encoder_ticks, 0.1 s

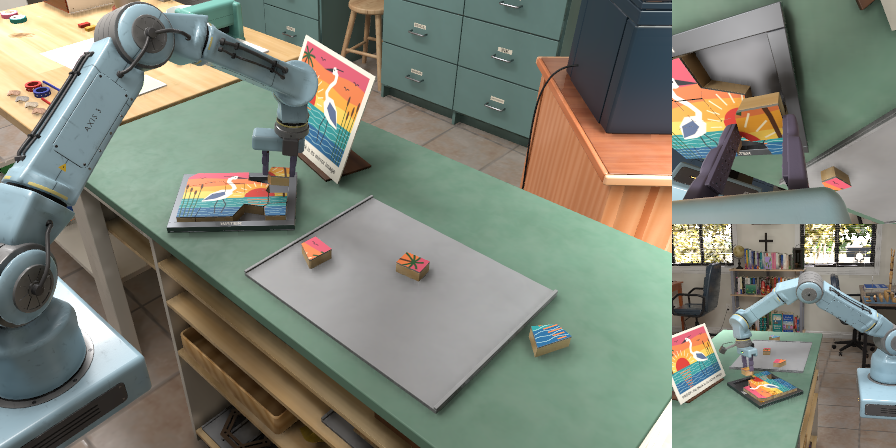R joints -21 52 -29 78 11 72 100, 658 69 73, -7 7 -100, 70 -71 -10, 44. Torso joints 463. Base. Camera -91 -781 754, 58 56 -59, 69 -73 -1
1807,2645,1717,2938,2174,2866,3188,44,463,0,0,2048

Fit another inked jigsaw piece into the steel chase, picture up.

1807,2648,1718,2938,2179,2861,3190,34,463,0,0,2048
